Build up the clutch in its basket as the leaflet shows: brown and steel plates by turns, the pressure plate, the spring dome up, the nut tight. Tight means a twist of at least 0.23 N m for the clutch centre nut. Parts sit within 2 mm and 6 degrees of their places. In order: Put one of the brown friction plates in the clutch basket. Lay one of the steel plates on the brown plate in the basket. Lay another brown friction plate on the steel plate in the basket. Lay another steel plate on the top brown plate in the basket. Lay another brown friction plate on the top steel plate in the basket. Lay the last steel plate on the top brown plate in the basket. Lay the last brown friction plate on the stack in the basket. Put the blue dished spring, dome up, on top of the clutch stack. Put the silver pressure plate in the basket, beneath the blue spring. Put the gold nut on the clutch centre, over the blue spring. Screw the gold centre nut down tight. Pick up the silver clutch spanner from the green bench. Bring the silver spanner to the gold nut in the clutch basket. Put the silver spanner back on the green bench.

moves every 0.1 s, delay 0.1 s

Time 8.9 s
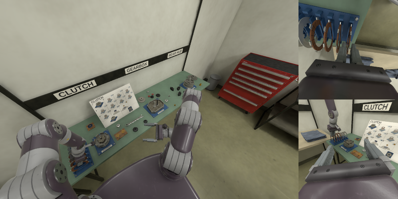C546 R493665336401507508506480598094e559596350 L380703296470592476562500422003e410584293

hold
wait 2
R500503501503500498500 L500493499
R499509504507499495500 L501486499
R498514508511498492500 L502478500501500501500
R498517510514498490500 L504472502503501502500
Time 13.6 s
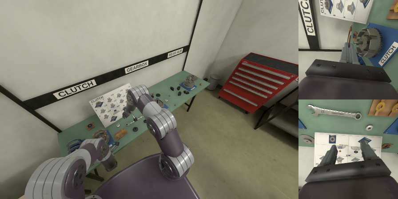C546 R447689391469587539443516419072e488581336 L406694336439521577513598484003e443614289

R470490483501486494500
R479492486501490496497
R489496491500494499497
R497499495500498500500
R501500498e496497505
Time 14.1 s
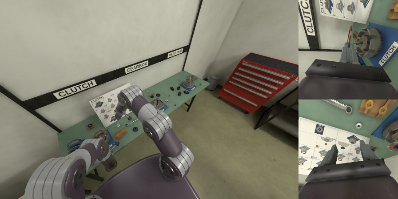C546 R437686385469588535458520412069e483579333 L406695336439521577513598484003e443614289

Re496497504
hold
hold
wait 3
R501498498
hold
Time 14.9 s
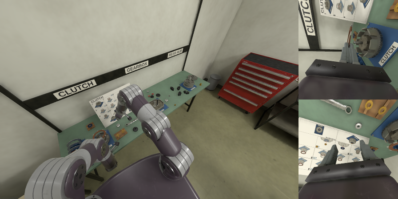C546 R437686385469588535458520412069e482578334 L406694336439521577513598484003e443614289

hold
R500499498
hold
L500500499
L499507499499500500500
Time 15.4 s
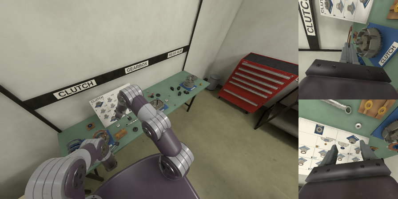C546 R437685385469588535458520412069e483578334 L406695336439521577513598484003e443614289

L498516499498500499500e495512509
L497521499498500498500
L497522499498500498500
L499517499498501499500
L501512498
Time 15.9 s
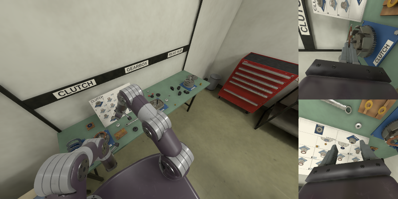C546 R437684385469588535458520412069e483577333 L405702336439524576515597481003e441620291

L501508498
L501506499500500500509
hold
L500500499500500500510
L500498499500500500507
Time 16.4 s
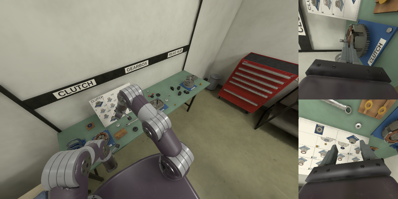C546 R437684385469588535458520412069e483577333 L405707336440525576515597480003e441624292

hold
hold
L501498499
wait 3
L500498500
hold
hold
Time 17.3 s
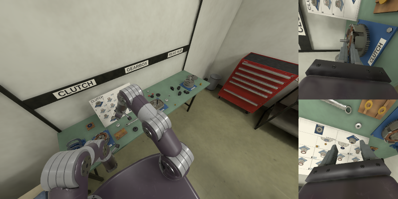C546 R437684385469588535458520412069e483577333 L405706335440526576516597480011e441624292

L503497497
L505496493
L507495490
L508495490e507498502
L508496490e507498504
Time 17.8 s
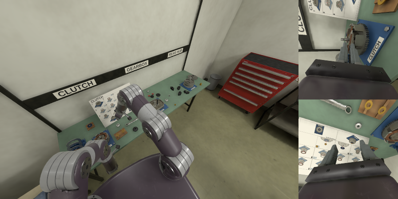C546 R437684385469588535458520412069e483577333 L407705333440526576515597480010e442623291

L506496493e506498504
L503493497
L499489501
L494491506
L492495509
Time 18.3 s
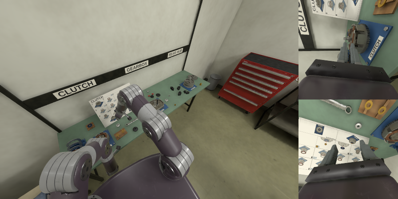C546 R437685385469588535458520412069e483578333 L408702332440525576515597480010e443619293

L493500509
L495504507
L498508503
L500508500500500499500
L500505499
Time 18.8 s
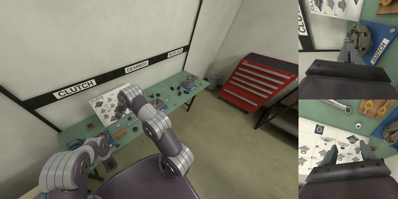C546 R437685385469588535458520412069e483578333 L405704335440525576515597480010e441621293

hold
L501500499
hold
hold
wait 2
L501489497
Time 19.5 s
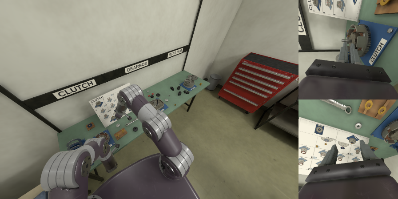C546 R437685385469588535458520412069e483578333 L405705335440526576516597480010e441622293

L502479496
L500475495497499499500
L495476495493497498500
L488484497488496496500
L483494499485496495503
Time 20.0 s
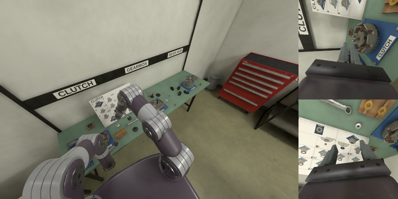C546 R437685385469588535458520412069e483578333 L404695333439533572519594473010e441610293

L481499499484495495500
L481499498483495495500
L482498498483495494500
L482498497483495494503
L482498497483495494500
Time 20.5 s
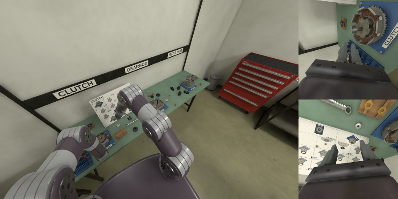C546 R437685385469588535458520412069e483578333 L393694332439561551533578446016e432592293

L481498497483495494500
L482498497483495494500
L483497497484495494503
L483497497484495495500
L482497496483496495500
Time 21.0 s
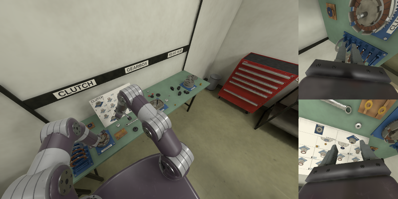C546 R437685385469588535458520412069e483578333 L383693331443579524546554429019e425583296

L482497496483496494500
L483496496483495494500
L483496496483495495500
L483496497483496495504
L483495497483496494500
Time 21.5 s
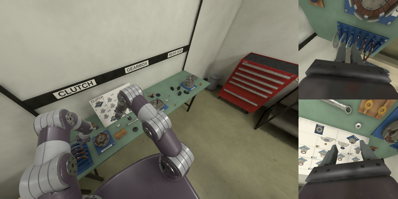C546 R437685385469588535458520412069e483578333 L374692329450587497555528421019e418581302

R501500498 L484495496484495494500
L483497493485496495500
L480500490488497495500
L481503487493498497500
L484504487
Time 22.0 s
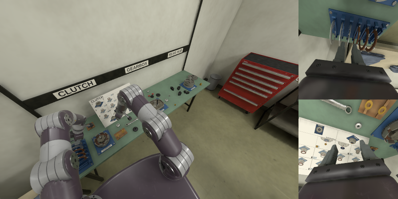C546 R437685385469588535458520412069e483578333 L363692326461587471562502422023e410589304

L491502492499500500500
L497500496
hold
hold
hold
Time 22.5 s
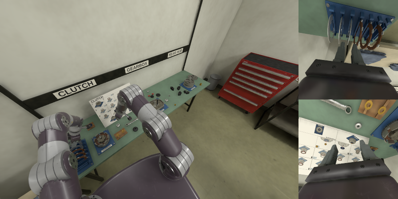C546 R437685385469588535458520412069e483578333 L360693323461587469563500422023e407591303

hold
L502498500
hold
hold
hold
L501506500
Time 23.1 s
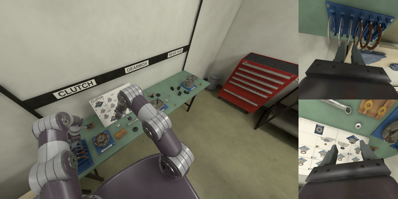C546 R437685385469588535458520412069e483578333 L360693324461587469563500422023e407591303

L501514500
L501519500
L501521499
L501516499500500501500
L501509499
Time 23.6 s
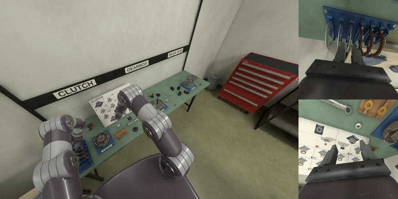C546 R437685385469588535458520412069e483578333 L360701324461587469563500422023e407597305

hold
hold
L501499499
L501499499500500500477
hold
hold
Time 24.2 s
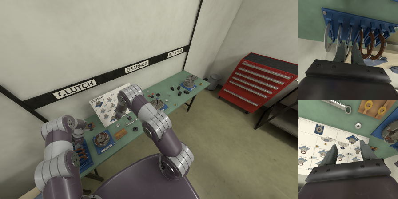C546 R437685385469588535458520412069e483578333 L360703324461586469563500422016e406600306

hold
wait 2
L501493499
L501486500
L503478501501500501500
L506472502502500502500
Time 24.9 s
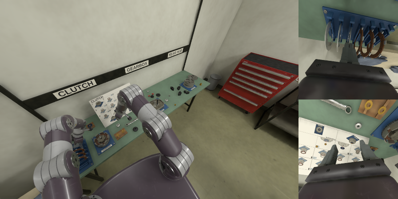C546 R437685385469588535458520412069e483578333 L360701324461586469563500422001e407597305

L515469507506500504500
L524469513510499507500
L530470516512499509500
L531473516513499510500
L528482513514499510500
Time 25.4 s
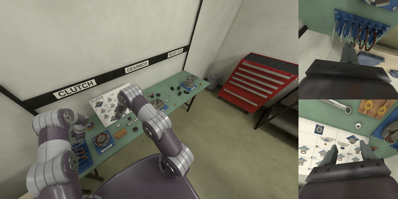C546 R437685385469588535458520412069e483578333 L371684330451585483562520424001e419578303

L524492509515499510500
L521500505515499510500
L520504503515498510500
L520505502515498511500e519508508
L520505502515499511500
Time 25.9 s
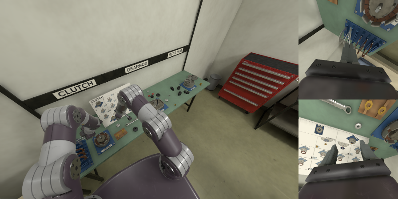C546 R437685385469588535458520412069e483578333 L382682334437578502557548433001e428576303

L520505502515499510500
L519505502515499510500
L519506503515499510500
L519507504515499511500
L518508504515499511500
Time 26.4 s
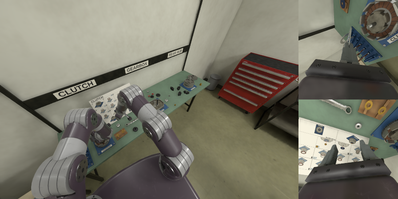C546 R437685385469588535458520412069e483578333 L392686336423561519547574451001e440585306

L518509504515499510500
L518510504515499510500
L518510504514499511500
L518510503514499511500
L518509503514500510500
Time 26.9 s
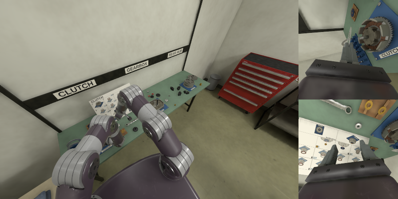C546 R437685385469588535458520412069e483578333 L402691339413538531531592475001e453602310

L515507502512500508500
L510505501508500505500
L505502499504500503500
hold
L500499499
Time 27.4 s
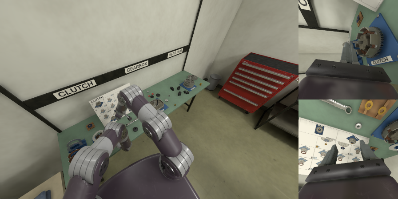C546 R437685385469588535458520412069e483578333 L408695340409520536519598492001e461616310

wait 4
L499499499
hold
hold
hold
L500507499
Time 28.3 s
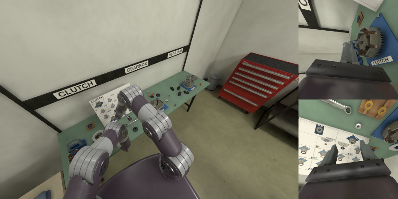C546 R437685385469588535458520412069e483578333 L408695340409521536519598492001e461616310

L501515499501499500500
L501520499
L501520499
L500516498500500500500
L500511499
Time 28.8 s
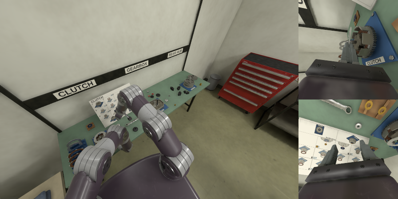C546 R437685385469588535458520412069e483578333 L408703340408520535519598493001e461624310

L500507499
L500505499500500500510
L500502499500500500505
L500500499500500500507
L500498499
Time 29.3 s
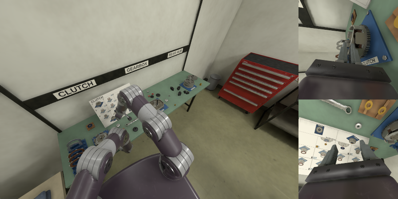C546 R437685385469588535458520412069e483578333 L408707340408520534519598493010e461629309

L500497499
hold
hold
hold
L506497497
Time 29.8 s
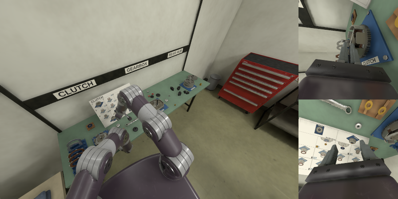C546 R437685385469588535458520412069e483578333 L408707340408520534519598493010e461628309

L511496495
L513496494
L513495495
L509488496
L506479496499500499504
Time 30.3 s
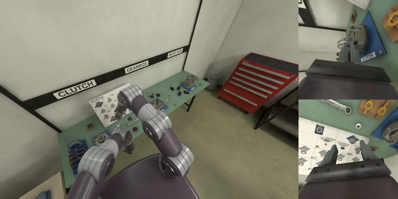C546 R437685385469588535458520412069e483578333 L414705338408520535519598493010e465626308

L501475495497500497500
L497476493494500495500
L491484490491501492500
L486493488488502490500
L483498487486502489500
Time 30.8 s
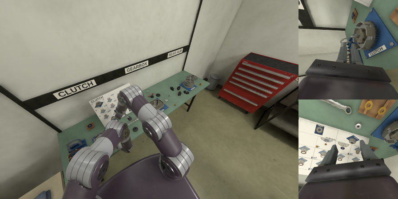C546 R437685385469588535458520412069e482578333 L412695335412533534528594482014e464610308

L483498487486502489500
L484498487486502488500
L484498486486501488503
L484497486486501488500
L484497486487502489500
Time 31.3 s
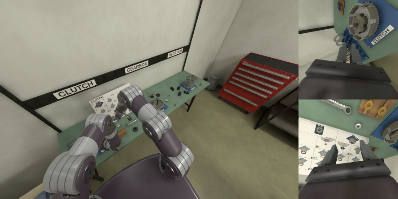C546 R437685385469588535458520412069e483578333 L402694327424561524547576456017e448591307

L484497486487502489500
L485497486486502488500
L485497485486502488500
L485496485486502488504
L485496486486502489500
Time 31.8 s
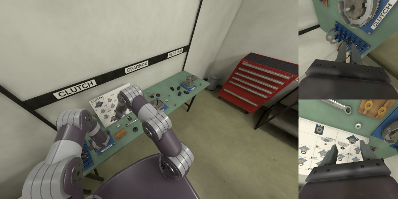C546 R437685385469588535458520412069e483578333 L395693321438578511558554438017e435581303

L485496486486502489500
L485496485486502488500
L485495485486502488500
L485496485486502489500
L485496484486503489503
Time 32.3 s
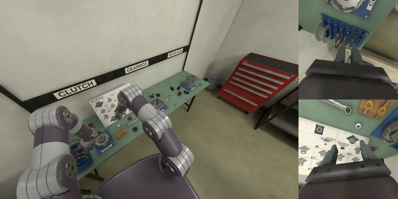C546 R437685385469588535458520412069e483578333 L386691313457590491563523426021e422574300

L484498483488503489500
L482500481490502491500
L482502482494501495500
L484504486497501498500
L491503491
